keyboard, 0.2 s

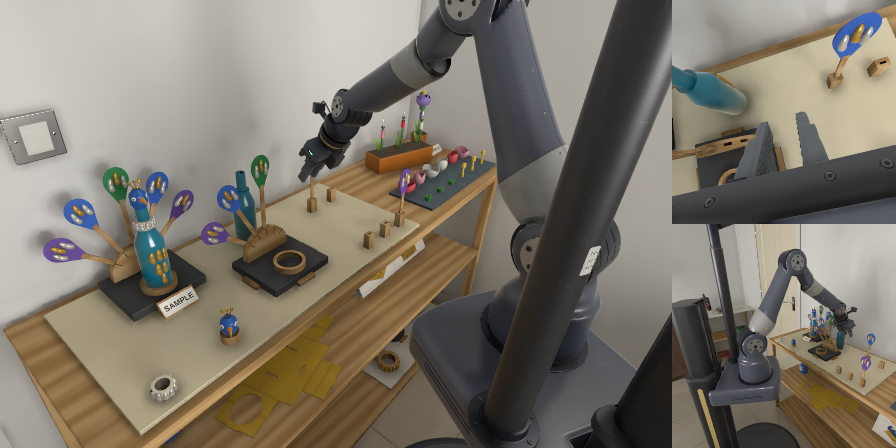R -56 438 938, -43 83 36, 65 1 76, 28. Base. Camera 625, 1 52 85, 100 -2 0

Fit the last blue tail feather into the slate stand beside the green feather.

> d10 f10 w43
